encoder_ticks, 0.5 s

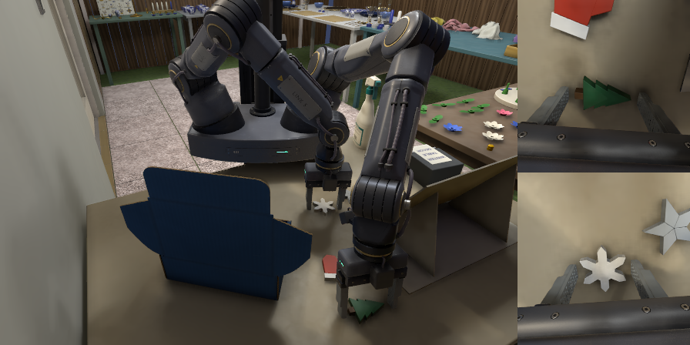R joints -38 72 16 90 -45 44 85, 334 167 642, 0 0 -100, 1 100 0, 70. L joints 8 63 12 71 -50 43 42, 634 202 643, 20 4 -98, -20 98 0, 91. Torso joints 371. Base. Camera 995 13 1186, -83 -2 -55, -1 100 -2
1613,2863,2231,3076,1539,2543,3018,70,2135,2766,2180,2857,1483,2539,2531,91,371,0,0,2048

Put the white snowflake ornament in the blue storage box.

1614,2862,2230,3077,1539,2543,3018,62,2130,2767,2176,2856,1481,2541,2535,83,371,0,0,2048
